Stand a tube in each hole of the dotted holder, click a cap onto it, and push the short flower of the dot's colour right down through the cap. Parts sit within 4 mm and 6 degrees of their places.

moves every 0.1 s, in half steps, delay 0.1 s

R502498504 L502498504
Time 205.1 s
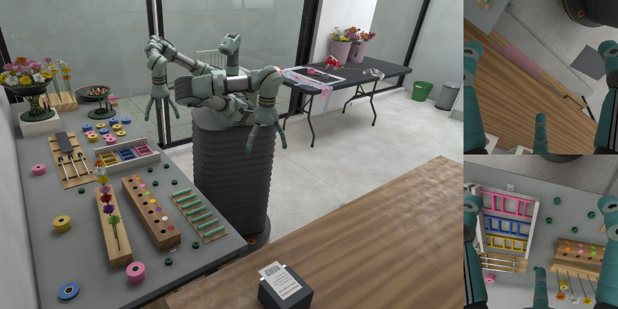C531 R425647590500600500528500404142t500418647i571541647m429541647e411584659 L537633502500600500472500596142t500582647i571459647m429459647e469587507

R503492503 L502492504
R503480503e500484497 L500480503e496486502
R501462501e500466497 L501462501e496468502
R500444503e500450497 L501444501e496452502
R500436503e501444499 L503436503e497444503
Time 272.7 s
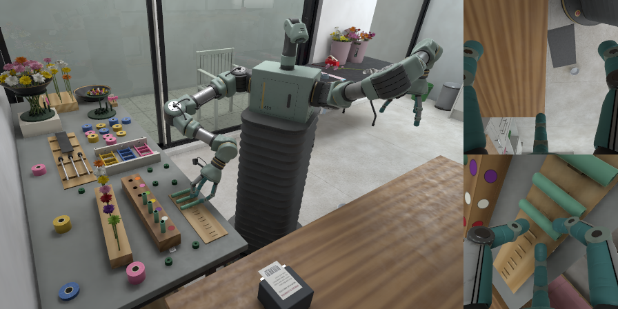C531 R474701503449579465565562545034t500475647i522513647m479512646e447630556 L677611530500600500410500544142t500582647i571459647m429459647e628565483

R500520503
R500512503
hold
hold
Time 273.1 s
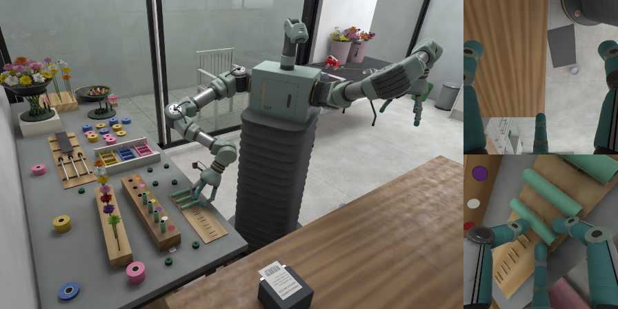C531 R474705503449579465565562545034t500475647i522513647m479512646e448633557 L677611530500600500410500544142t500582647i571459647m429459647e628565483

hold
Ri501501500m506497501
Ri494498500m508496499
Ri494497501m508495499
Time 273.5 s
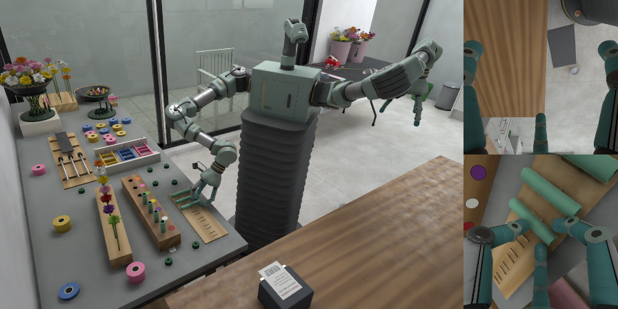C531 R474706503449579465565562545034t500475647i522512647m479512647e448633557 L677611530500600500410500544142t500582647i571459647m429459647e628565483

Rm510494497
Rm509494497
Ri497499500m510495496
Rm511495495
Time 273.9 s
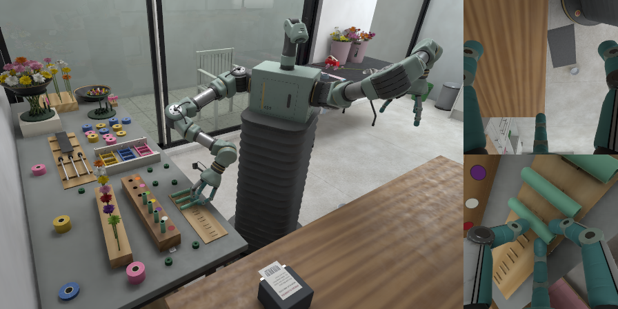C531 R474706503449579465565562545023t500475647i519509648m488505645e448633557 L677611530500600500410500544142t500582647i571459647m429459647e628565483

Rm513497494
Rm514498493
Rm515500492
Rm516502492
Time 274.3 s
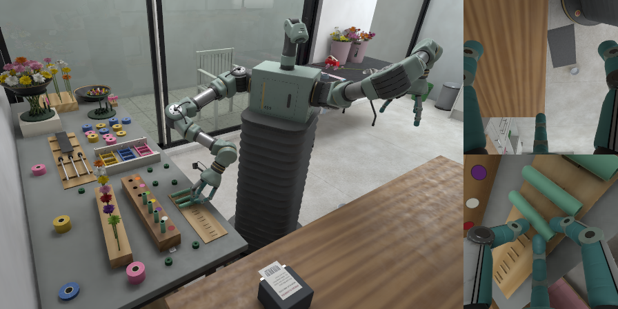C531 R474705503449579465565562545020t500475647i521509649m494501643e448633557 L678611530500600500410500544142t500582647i571459647m429459647e628565483

hold
hold
Ri503507499m494503501
Ri502505499m494502500
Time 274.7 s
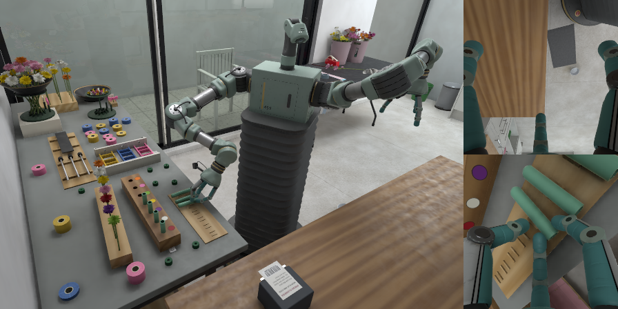C531 R474705503449579465565562545020t500475647i524510650m497500641e448633557 L678611530500600500410500544142t500582647i571459647m429459647e628565483

Rm493502500
Rm493502499
Rm492504501
R500498503m491506503
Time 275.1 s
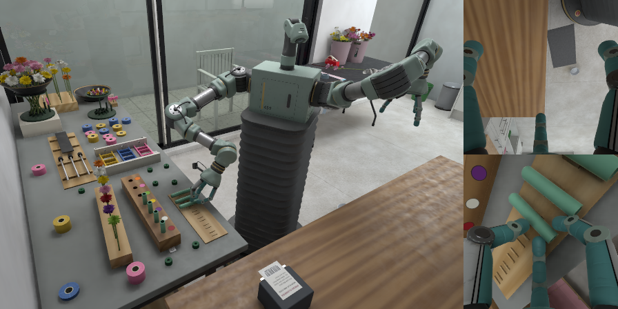C531 R474705503449579465565562545025t500475647i524511648m490502641e448633557 L677611530500600500410500544142t500582647i571459647m429459647e628565483

Ri502505500m490507504
Rm490507503
hold
Ri502504500m496502501
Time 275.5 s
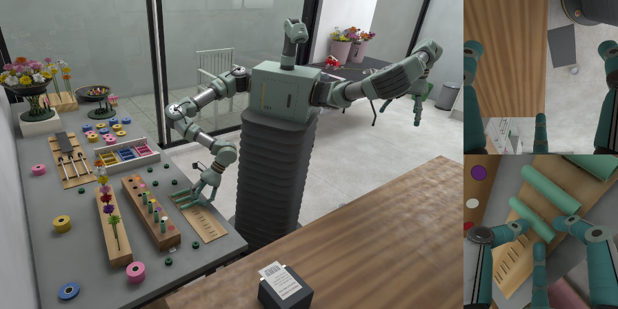C531 R474705503449579465565562545034t500475647i524512647m479509644e448633557 L677611530500600500410500544142t500582647i571459647m429459647e628565483

Ri502504499
Ri502504499
Ri502504500
R499494501i497499501m502501501
R499478501i497499501m503501501
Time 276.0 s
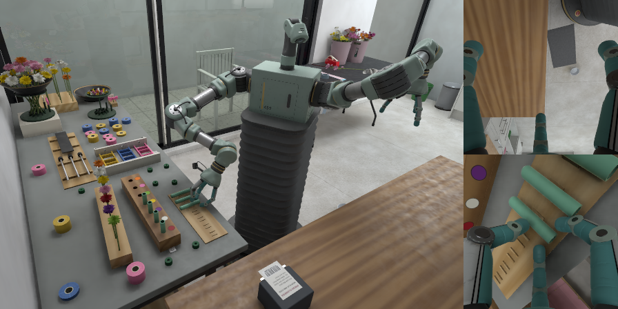C531 R474705503449579465565562545039t500475647i525514646m475512645e448633557 L677611530500600500410500544142t500582647i571459647m429459647e628565483

R499458501i497499501
R499444501t500503499i497499499m503499499
R500444503t500501500i499499500m501500500
R500468503
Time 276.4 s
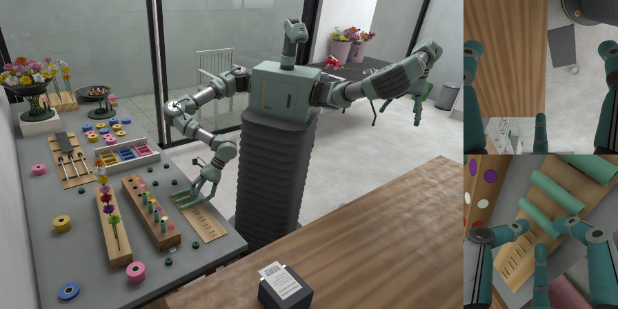C531 R474699503450579465565562545034t500476646i522513646m479512646e447630556 L677611530500600500410500544142t500582647i571459647m429459647e628565483

R500496503t500499500
Rt500499500
hold
R499500501
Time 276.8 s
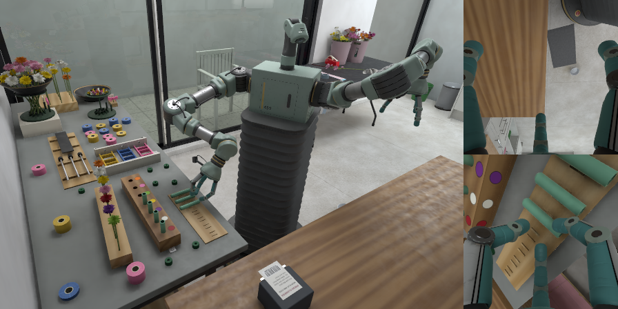C531 R474698503449579465565562545034t500475647i522512647m478513646e446628556 L677611530500600500410500544142t500582647i571459647m429459647e628565483

hold
hold
R497508503
R494518503500498500500
R493530505
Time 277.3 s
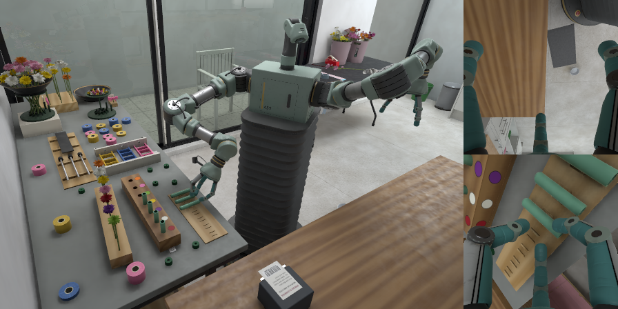C531 R474699503449579465565562545034t500475647i522512647m478513646e447628556 L677611530500600500410500544142t500582647i571459647m429459647e628565483

R496532504
R499528504
R500520503
R500510503
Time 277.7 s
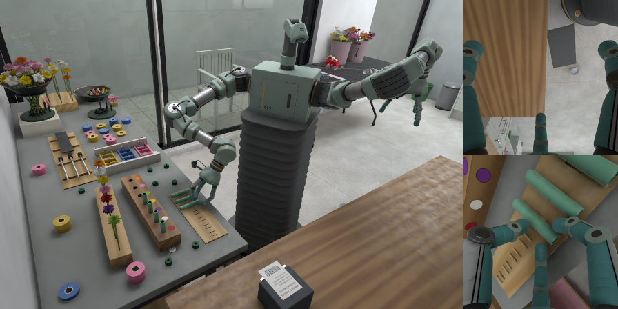C531 R473704503450579465564562546034t500475647i522512647m478513646e447632557 L677611530500600500410500544142t500582647i571459647m429459647e628565483

hold
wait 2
Ri494497501m506497501
Ri492496499m508495499
Ri491495498m508495499
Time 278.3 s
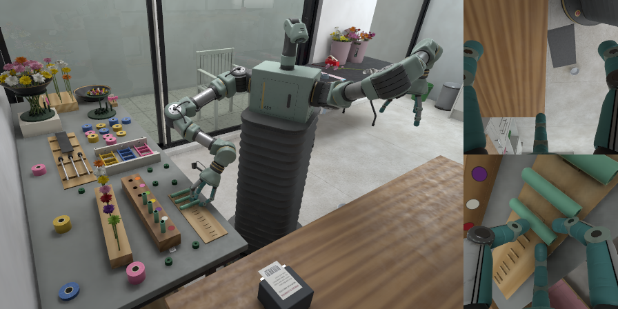C531 R474705503450579465564562546033t500475647i521512647m479512647e447633558 L677611530500600500410500544142t500582647i571459647m429459647e628565483

Ri490494496m509494497
Ri490494496m510495496
Ri489495496m510496496
Ri490498497m509498497
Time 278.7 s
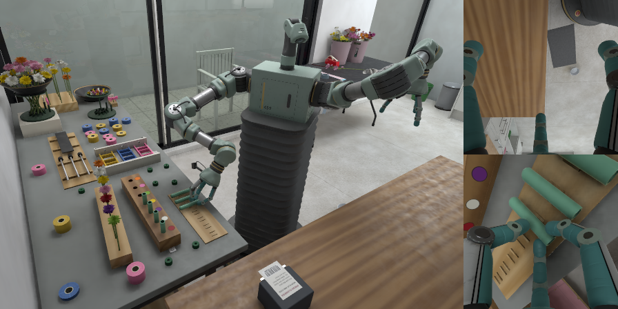C531 R474705503450579465564562546022t500475647i514506646m486506646e447633558 L677611530500600500410500544142t500582647i571459647m429459647e628565483

hold
hold
R500476503
R499454501497502497500
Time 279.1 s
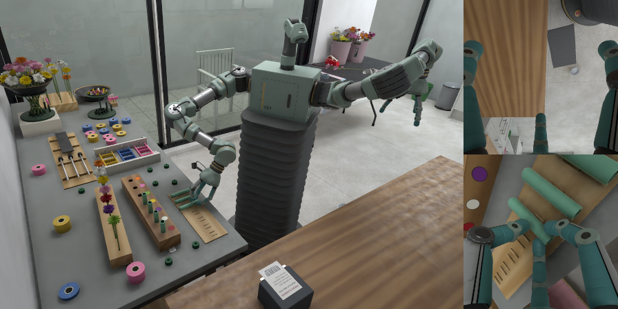C531 R474705503450579465564562546021t500475647i514505646m486505646e447633558 L677611530500600500410500544142t500582647i571459647m429459647e628565483

R492436500488510486500
R479438502479522473500
R451438504465538452500
R421438504456552435500
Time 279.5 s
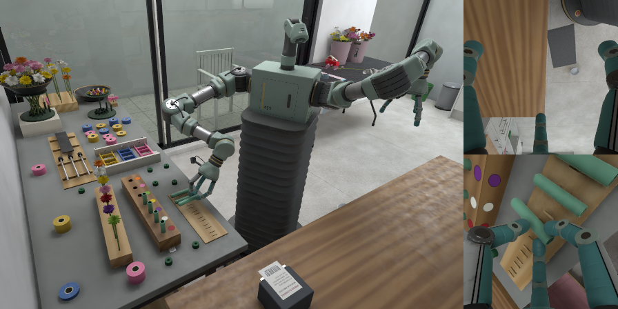C531 R473697503453580463570560539021t500475647i514505646m486505646e444628560 L678611530500600500410500544142t500582647i571459647m429459647e628565483

R393436502450560422500
R380438501448564415500
R373440503452566410500
R371440502459566406500
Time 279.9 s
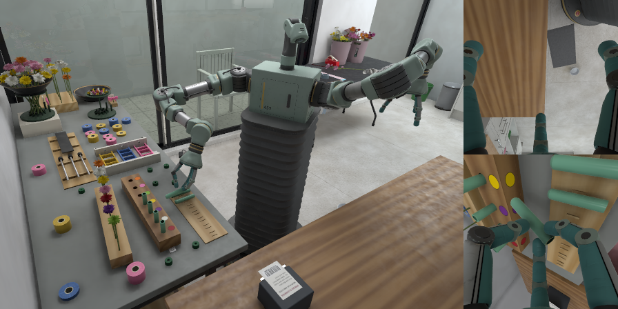C531 R457687503473583452596529497021t500475647i514505646m486505646e430624586 L677611530500600500410500544142t500582647i571459647m429459647e628565483

R373442500467564402500
R374440499473562399500
R380444498479560402500
R387448497482556405500e500510530
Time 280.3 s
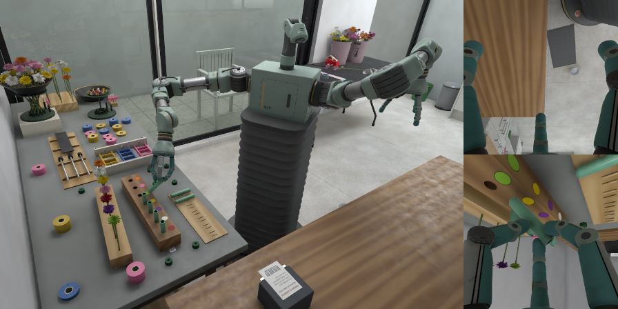C531 R436677503498579439586470459021t500475647i514505646m486505646e426620608 L677611530500600500410500544142t500582647i571459647m429459647e628565483

R404464499487548410500e505530510
R424482501491542415500
R452508502494532432500
R477530501496522453500
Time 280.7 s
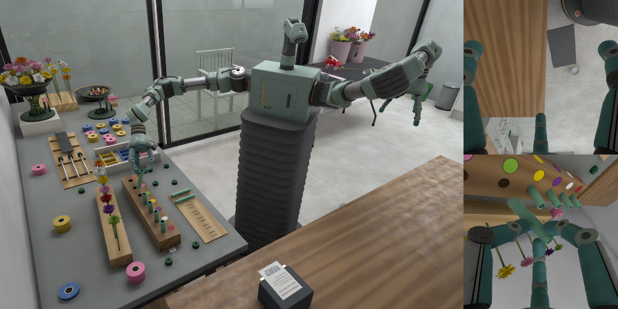C531 R418670503519568429542429443021t500475647i514505646m486505646e427623612 L677611530500600500410500544142t500582647i571459647m429459647e628565483

R497534500499512475500
R503522500
hold
hold
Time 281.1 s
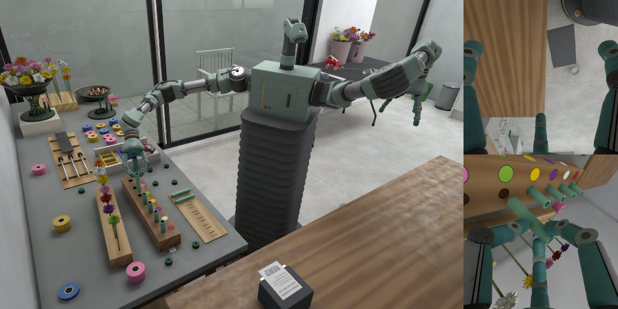C531 R415675503525561425519421442021t500475647i514505646m486505646e427627611 L677611530500600500410500544142t500582647i571459647m429459647e628565483

hold
hold
hold
R504496501
hold
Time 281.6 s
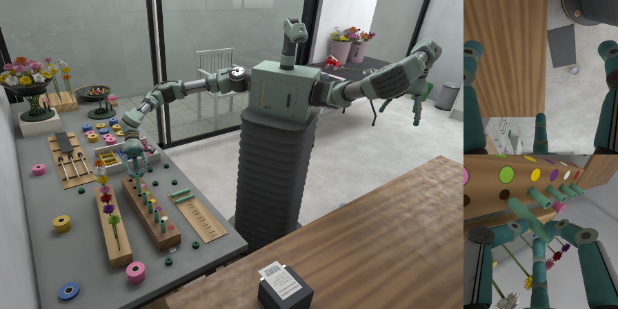C531 R415676503525562425519421442021t500475647i514505646m486505646e427627611 L677611530500600500410500544142t500582647i571459647m429459647e628565483

hold
R501496501
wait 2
R503502500501500501500
R503510500504500504500
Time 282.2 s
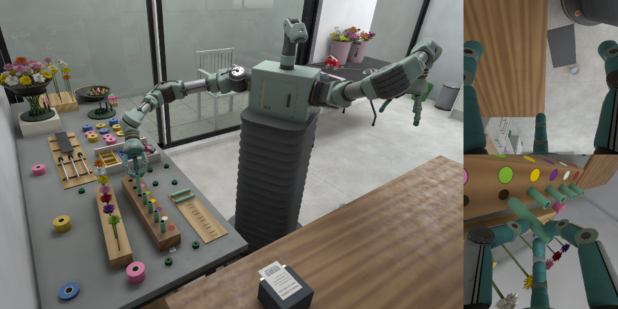C531 R415675503525562425519421442021t500475647i514505646m486505646e427627611 L677611530500600500410500544142t500582647i571459647m429459647e628565483

R501516501
R501516501
R501516501
R503516503
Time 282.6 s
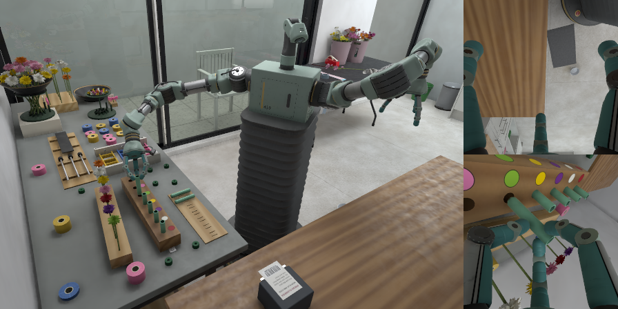C531 R415678502524564427521423440021t500475647i514505646m486505646e428628610 L677611530500600500410500544142t500582647i571459647m429459647e628565483

R503522503
R503528503
R501536501
R501540501
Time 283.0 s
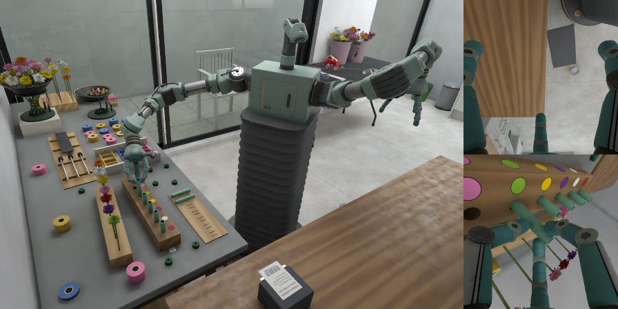C531 R415683503524563427521423440021t500475647i514505646m486505646e428630610 L677611530500600500410500544142t500582647i571459647m429459647e628565483

R501536501
R501528501
R501514501
hold
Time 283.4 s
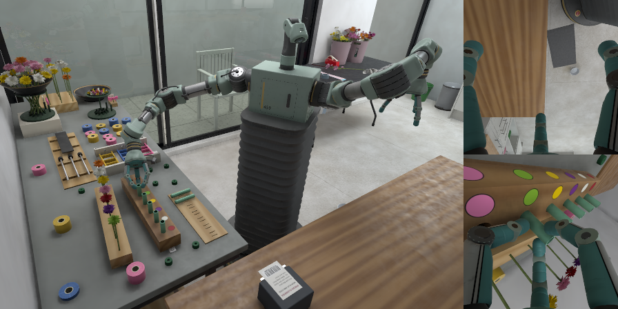C531 R415689502524563427521423440021t500475647i514505646m486505646e429634608 L677611530500600500410500544142t500582647i571459647m429459647e628565483

hold
hold
Ri493499497m507499497
R500492503i498500499m502500499
R499474510t500499500i501500500m499500500
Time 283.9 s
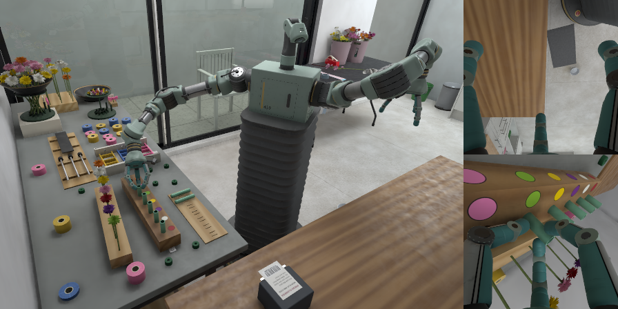C531 R415690502524563427521423440021t500475647i514505646m486505646e429634608 L677611530500600500410500544142t500582647i571459647m429459647e628565483

R498456517500498503500t500497500i502501500m498501500
R509452519501492514500t500496500i502502500m497502500
R526464519501484528500i502502500e490464520
R552484515505472551500t500501500i504503500m496503500
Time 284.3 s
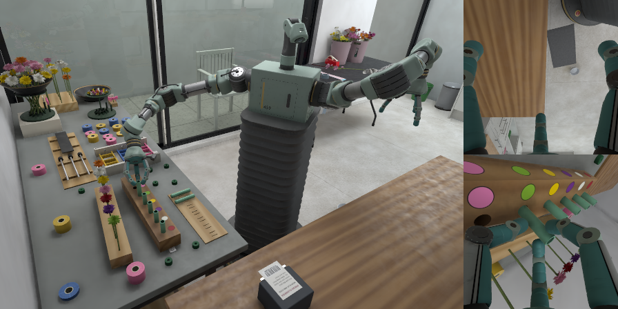C531 R415685504524564427523423440026t500473647i516506647m484506646e428631611 L677611530500600500410500544142t500582647i571459647m429459647e628565483

R571498514507464569500t500504500i505505500m495505500
R588506513508456580500m496505500
R593508514509452585500t500502500
R597510515512448587500
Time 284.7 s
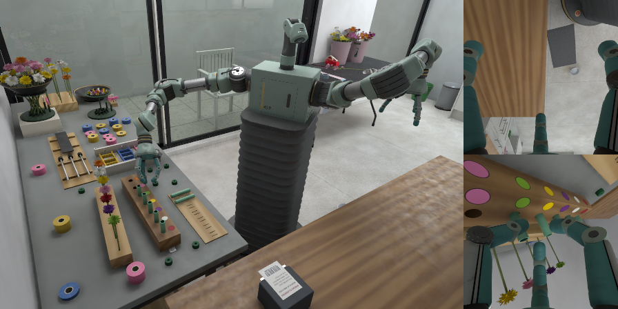C531 R425684507512574434559441445032t500475647i520511647m479510646e427625614 L677611530500600500410500544142t500582647i571459647m429459647e628565483

R603510515517442594500e502504453
R608510515524438595500i500501500
R610508513530434595500
R610510513538434592500
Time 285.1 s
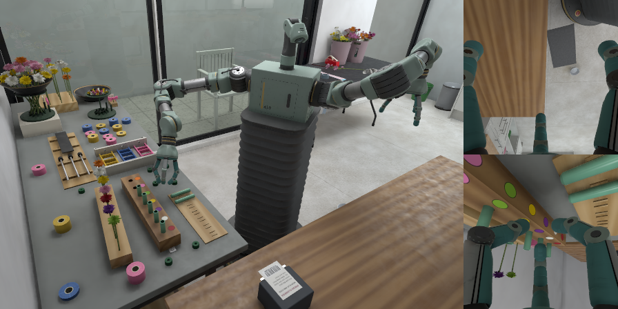C531 R442687509491582443594488468034t500475647i521512647m478512646e427625609 L677611530500600500410500544142t500582647i571459647m429459647e628565483

R607514514545434590500
R598518514548436587500
R581526512549438580500
R558536510544448567500
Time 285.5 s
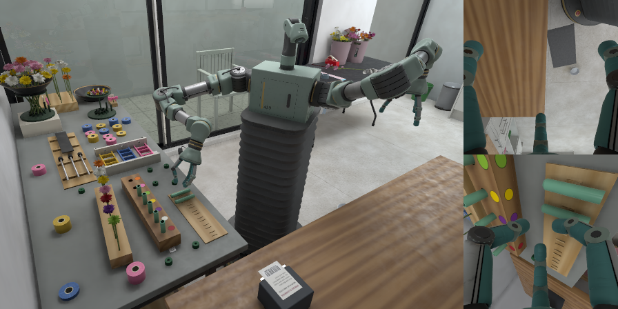C531 R460689511466583456590542510034t500475647i521513647m478512646e431628586 L677611530500600500410500544142t500582647i571459647m429459647e628565483

R530544506533464547500
R510542504521480527500
R500526503512492511500
R499510504
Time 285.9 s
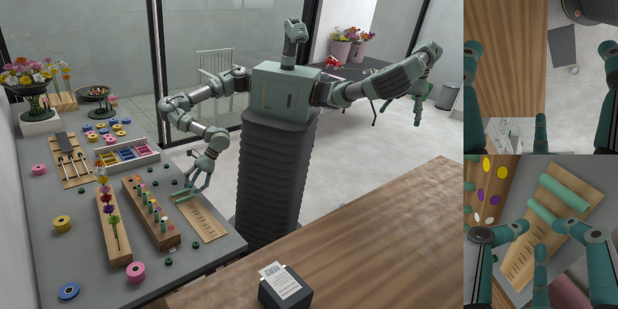C531 R468696512450579464566562543034t500475647i521513647m478512646e439632570 L678611530500600500410500544142t500582647i571459647m429459647e628565483

hold
R500498503
hold
hold
hold
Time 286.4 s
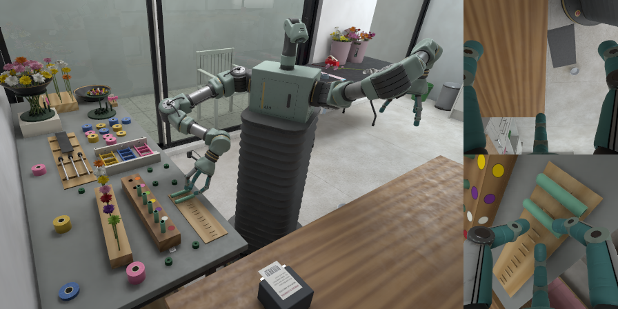C531 R468698512450579465565561545034t500475647i521513647m478512646e440633569 L677611530500600500410500544142t500582647i571459647m429459647e628565483

R497498503
hold
R497498503
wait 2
R500518503
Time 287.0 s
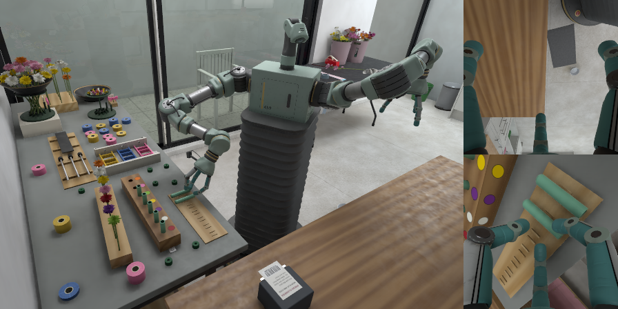C531 R467698512450579465565561545034t500475647i521513647m478512646e440633569 L677611530500600500410500544142t500582647i571459647m429459647e628565483

R497536503499498501500
R499544504
R499536504
R500520503
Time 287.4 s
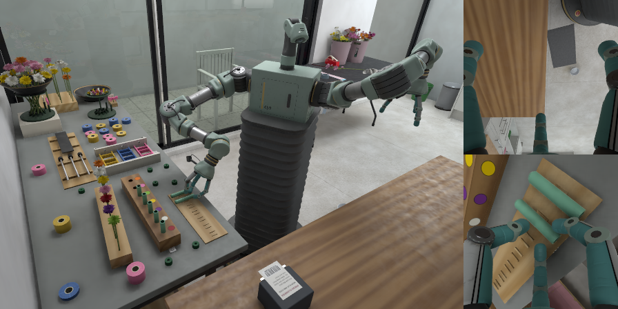C531 R467704512449578464564562545034t500475647i521513647m478512646e441637570 L677611530500600500410500544142t500582647i571459647m429459647e628565483

hold
hold
hold
Rm506497501
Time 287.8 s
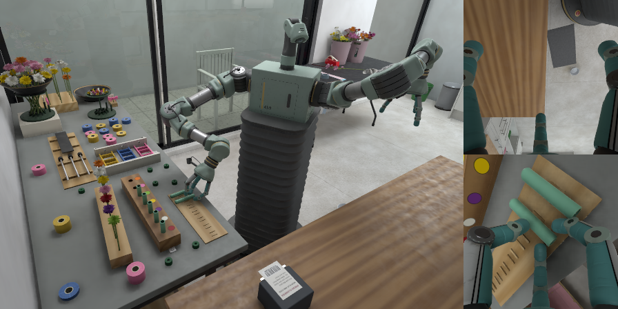C531 R467706512449578464564562545034t500475647i521512647m478512646e441638570 L677611530500600500410500544142t500582647i571459647m429459647e628565483

Ri494497501m508496499
Ri493496500m509496499
Rm510495497
Rm509495497
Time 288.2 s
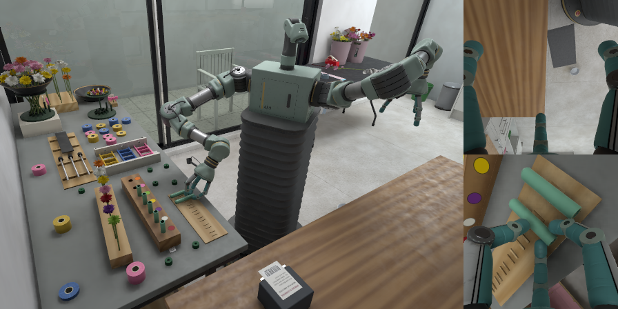C531 R467706512450579464564562545025t500475647i517510647m485508646e441638570 L677611530500600500410500544142t500582647i571459647m429459647e628565483

Ri497499499m510495496
Rm511495495
Rm511497495
Ri494499498m508499497
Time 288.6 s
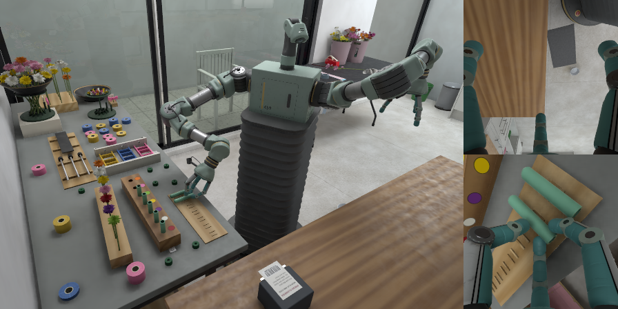C531 R467705512450579464564562545021t500475647i519509648m491503644e441638570 L677611530500600500410500544142t500582647i571459647m429459647e628565483

Ri492497497m505501499
Rm503503500
hold
hold
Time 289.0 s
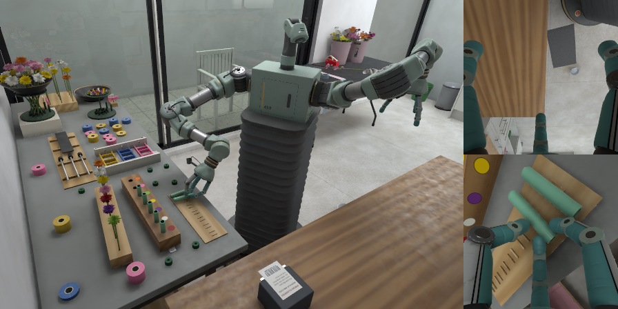C531 R467705512449579464564562545021t500475647i520509648m491503644e441638570 L677611530500600500410500544142t500582647i571459647m429459647e628565483

R499476501
R499456501499504499500
R494440500488512492500
R486444503478526483500
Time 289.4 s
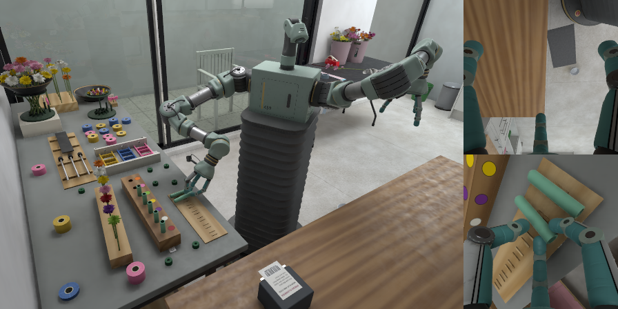C531 R467701512449579464565562544022t500475647i519509648m491504645e440636570 L677611530500600500410500544142t500582647i571459647m429459647e628565483

R462444506462544471500
R437444507449560458500
R413442507437572450500e448472607
R400444509432576446500e453474620
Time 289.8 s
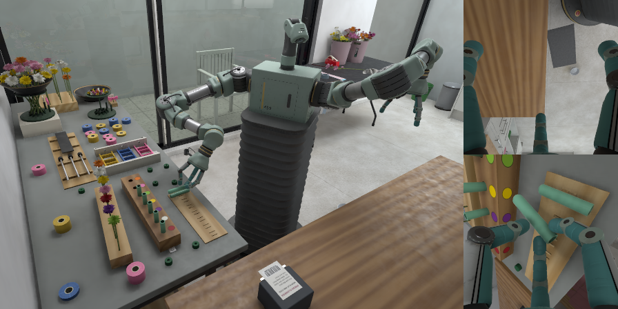C531 R460692513453578459583555510022t500475647i519509648m491504645e435632578 L677611530500600500410500544142t500582647i571459647m429459647e628565483

R393446508432578444500
R390448508434576439500
R388448506433576436500
R388446506436574433500
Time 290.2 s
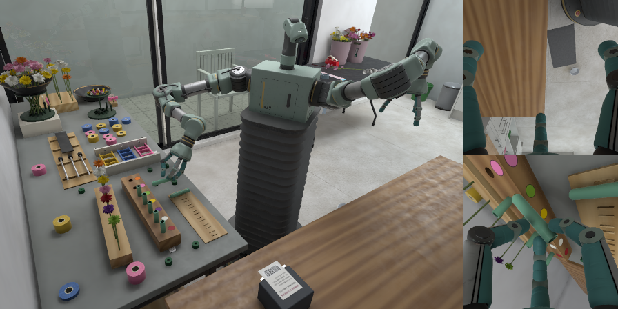C531 R442683514457574448586517453022t500475647i519509648m491504645e428628599 L677611530500600500410500544142t500582647i571459647m429459647e628565483

R391448506437572432500
R391448506439570428500
R394452506440570426500
R397456506440568426500
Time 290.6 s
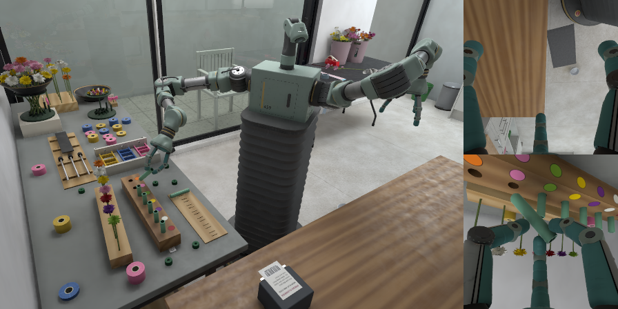C531 R423674515461569439554463424022t500475647i519509648m491504645e427623616 L677611530500600500410500544142t500582647i571459647m429459647e628565483

R415472507446560432500
R438492506452552440500
R466518504465536455500
R487534502479524470500
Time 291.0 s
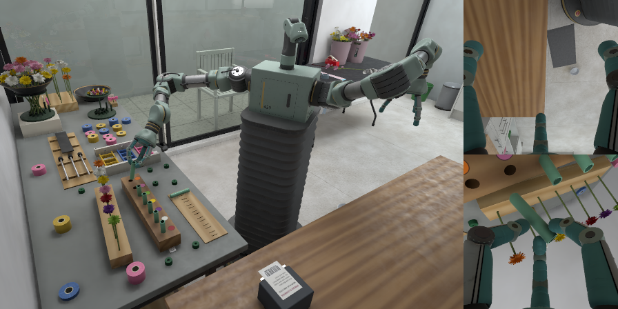C531 R408670516464562430505427432022t500475647i519509648m491504645e427621626 L677611530500600500410500544142t500582647i571459647m429459647e628565483

R499530501489510485500
R503516500
R501502501
hold
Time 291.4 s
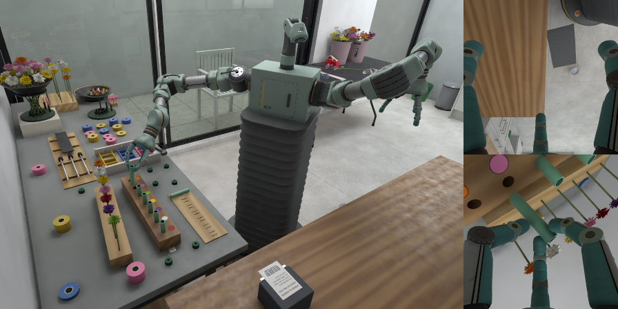C531 R407675516465561429492422438022t500475647i519509648m491504645e428623626 L677611530500600500410500544142t500582647i571459647m429459647e628565483

hold
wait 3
R504496501
hold
hold
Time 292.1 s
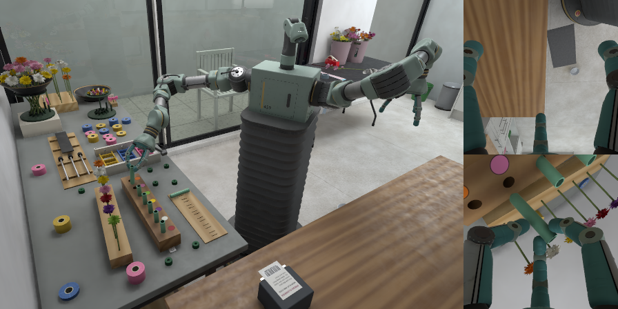C531 R407675516465561429493422438022t500475647i519509648m491504645e428623627 L677611530500600500410500544142t500582647i571459647m429459647e628565483

hold
R501504501497500494500
R501508501495500490500
R502514504494502486500
